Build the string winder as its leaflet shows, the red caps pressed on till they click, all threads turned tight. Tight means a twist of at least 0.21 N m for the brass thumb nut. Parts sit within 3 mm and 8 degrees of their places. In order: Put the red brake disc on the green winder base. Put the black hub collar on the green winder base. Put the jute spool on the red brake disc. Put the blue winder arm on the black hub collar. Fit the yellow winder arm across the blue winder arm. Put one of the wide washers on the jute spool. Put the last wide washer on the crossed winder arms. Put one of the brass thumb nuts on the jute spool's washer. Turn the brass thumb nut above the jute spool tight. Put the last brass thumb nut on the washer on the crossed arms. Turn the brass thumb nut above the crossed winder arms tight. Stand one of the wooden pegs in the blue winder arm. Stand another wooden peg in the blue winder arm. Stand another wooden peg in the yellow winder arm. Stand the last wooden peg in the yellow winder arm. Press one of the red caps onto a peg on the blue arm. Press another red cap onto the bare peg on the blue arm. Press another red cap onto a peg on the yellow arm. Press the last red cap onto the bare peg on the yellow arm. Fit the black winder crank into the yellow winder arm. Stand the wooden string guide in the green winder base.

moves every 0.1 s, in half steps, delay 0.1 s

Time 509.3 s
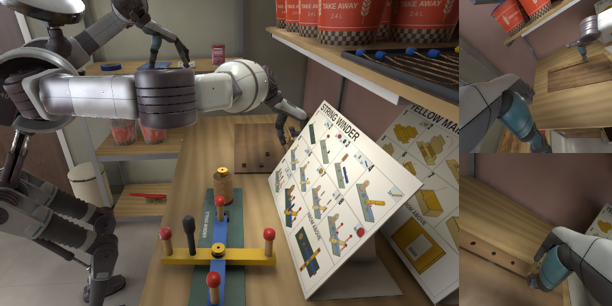C528 R557611477500600500600500493016t521533654i523584655m508555593e472539379 L441550530500600500409500459119t521514652i530370654m506370654e375503628

Rt500505500i500495500
Rt500505500i501495500
Rt500505500i501495500
Rt500505500i501495500
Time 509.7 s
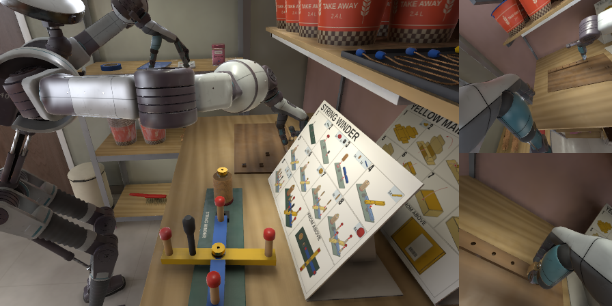C528 R557611477500600500600500493007t522539654i524579655m508555593e472539379 L441550530500600500409500459119t521514652i530370654m506370654e375503628

Rt500504499i500496499
Rt501511496i501489496m500500497
Rt502519493i503482493m500499496
Rt502521493i503480493
Rm500500496
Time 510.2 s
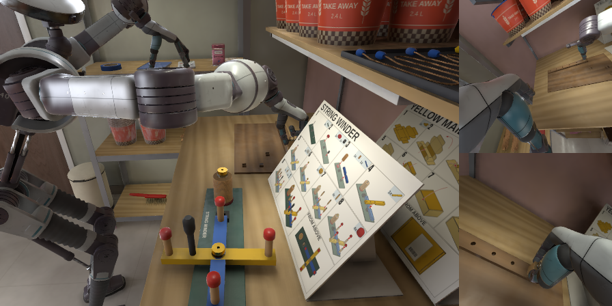C528 R557611477500600500600500493004t522541653i524577654m508554589e472539379 L441550530500600500409500459119t521514652i530370654m506370654e375503628

Rm500500496
Rm500500496
Rm500500496
R500498500
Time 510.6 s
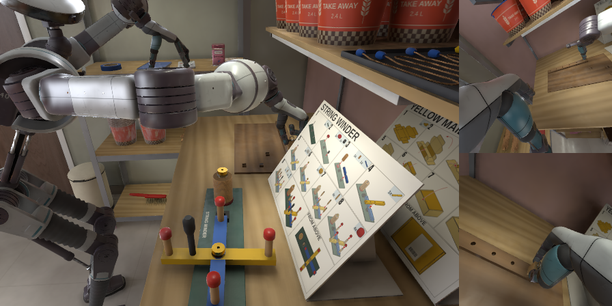C528 R557611477500600500600500493004t521541653i524577654m509554585e472539379 L441550530500600500409500459119t521514652i530370654m506370654e375503628

R500490500m500500496
R499478498
R495468491m500500496
R491462482
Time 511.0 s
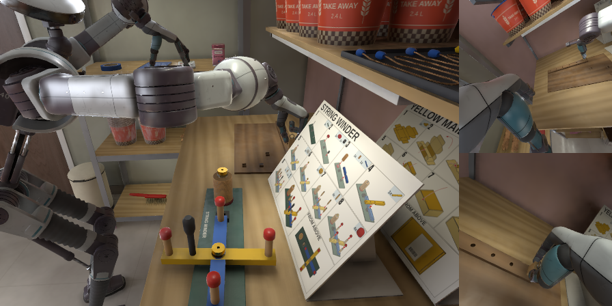C528 R557607476500600499600500493004t521541653i524577654m509554581e471537378 L441550530500600500409500459119t521514652i530370654m506370654e375503628

R480458460e477498460
R467458437500498500500m500502499
R450462412
R438464399501498502500
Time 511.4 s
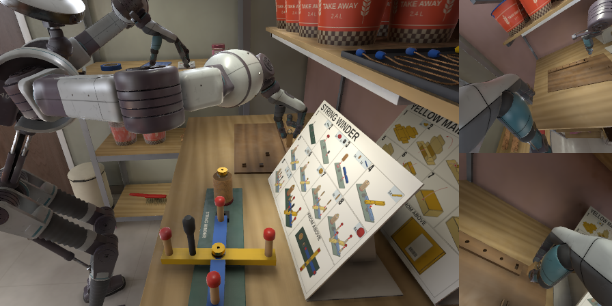C528 R551598464501600500600499494005t521541653i524577654m509556578e463536365 L441550530500600500409500459119t521514652i530370654m506370654e375503628

R430474392
R429484391
R430490390
R432494388
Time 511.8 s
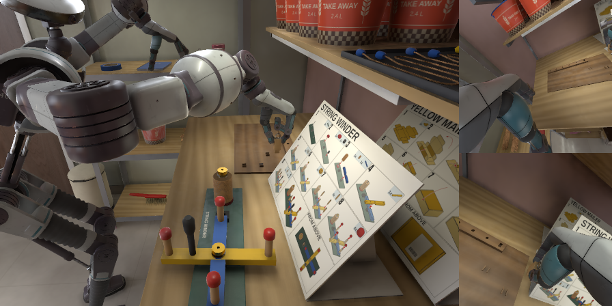C528 R536593441501600500600499494005t521541653i524577654m509556578e445540344 L441550530500600500409500459119t521514652i530370654m506370654e375503628

R432498386
R432502386
R431504387
R428508389e384554440
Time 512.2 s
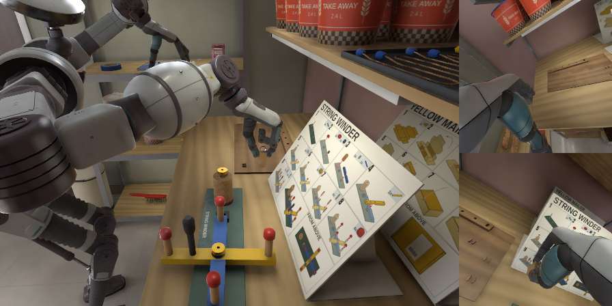C528 R522593417501600500600499495005t521541653i524577654m509556578e421551328 L441550530500600500409500459119t521514652i530370654m506370654e375503628

R424512394e379552451
R422516398e374552458
R427522412e383548469
R434530427e396538479
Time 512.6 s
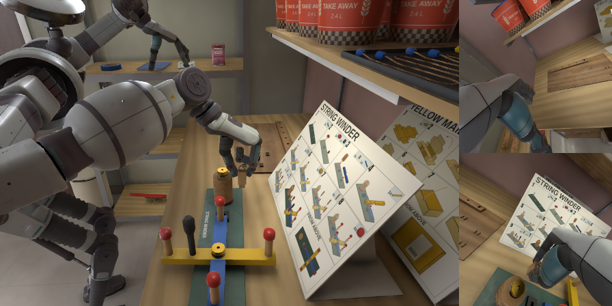C528 R506596395500600500600500495005t521541653i524577654m509556578e395562318 L441550530500600500409500459119t521514652i530370654m506370654e375503628

R448536449
R462536466498500501500
R477530480
R487520490
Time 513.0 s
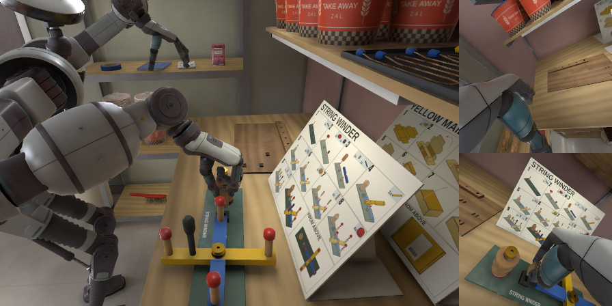C528 R497603387500600500600500495005t521541653i524577654m509556578e381567316 L441550530500600500409500459119t521514652i530370654m506370654e375503628

R495510496
hold
hold
R500500500
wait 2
R500502500
R502504499
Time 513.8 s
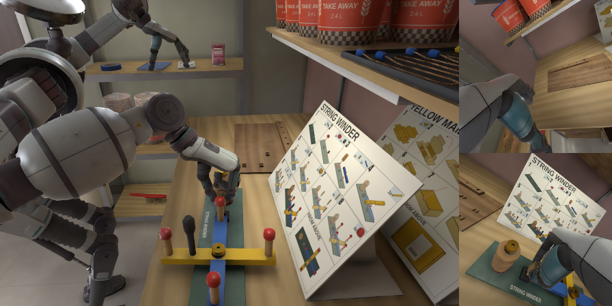C528 R496605386500600500600500495005t521541653i524577654m509556578e379567316 L441550530500600500409500459119t521514652i530370654m506370654e375503628

R502506499
R500508500500502500500
R500508500t503520494
R500508500
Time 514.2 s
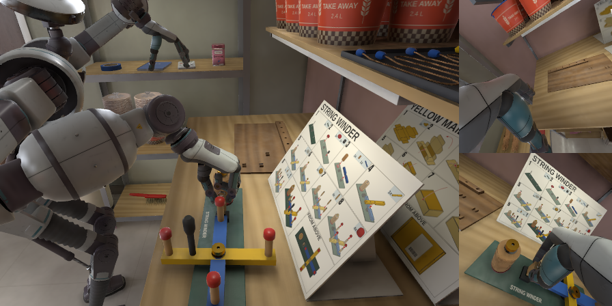C528 R497606386500600499600500494005t521541653i524577654m509556578e379567316 L441550530500600500409500459119t521514652i530370654m506370654e375503628

R500510500
R500510500
R500510500
R500510500
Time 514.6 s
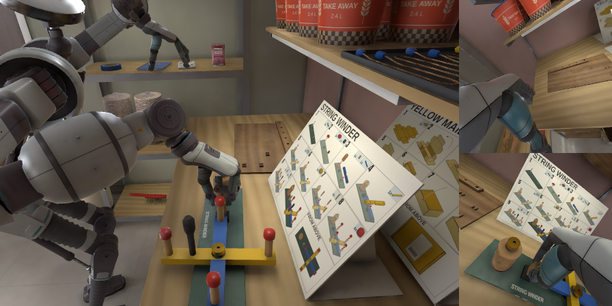C528 R497608386500600499600500494005t522541653i524577654m509556578e379568316 L441550530500600500409500459119t521514652i530370654m506370654e375503628

R500510500
R500510500
R500508500
R500508500
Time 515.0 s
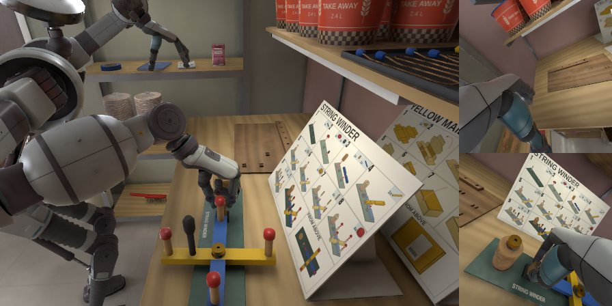C528 R497610386500600499600500494005t522541653i524577654m509556578e379568316 L441550530500600500409500459119t521514652i530370654m506370654e375503628

R500500500
hold
hold
hold
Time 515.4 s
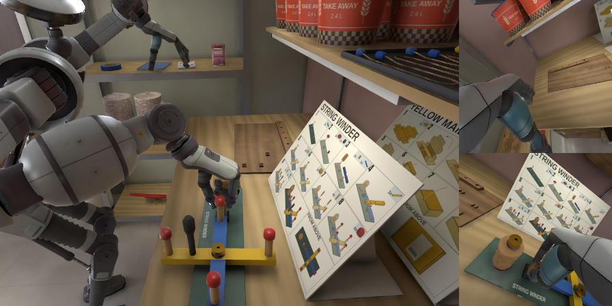C528 R497610386500600499600500494005t522541653i524577654m509556578e379568316 L441550530500600500409500459119t521514652i530370654m506370654e375503628

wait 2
Rt502513496i502487496
R500498500t500503499i500497499
Rt500499500i500501500
R500496500
Rt500499500
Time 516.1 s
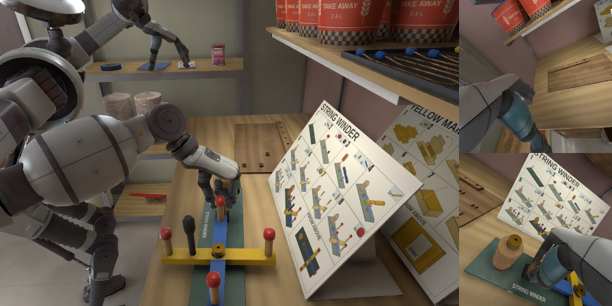C528 R497610386500600499600500494008t521539653i523579655m509556578e379568316 L441550530500600500409500459119t521514652i530370654m506370654e375503628

R500496500i500501500
R500492500t500497500i499503500
R500482500t500490500i499508500m500498504
R500462500t500487500i498511500m500498509
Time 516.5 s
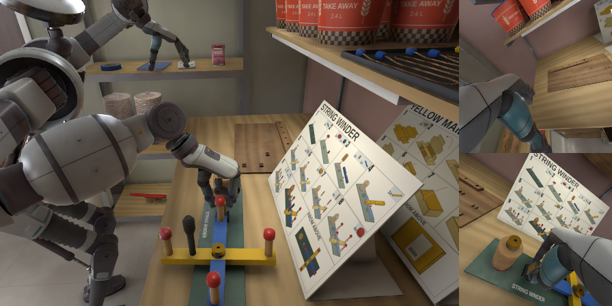C528 R496609386500600500600500494011t521537653i523581655m509556579e379568316 L441550530500600500409500459119t521514652i530370654m506370654e375503628

R500442500t500487500i498512500m500498509
R495424504t500489500i499512500m500500509
R489416506t500489500i499511500m500500506e518492501
R477420513t500489500i500511500e516490501
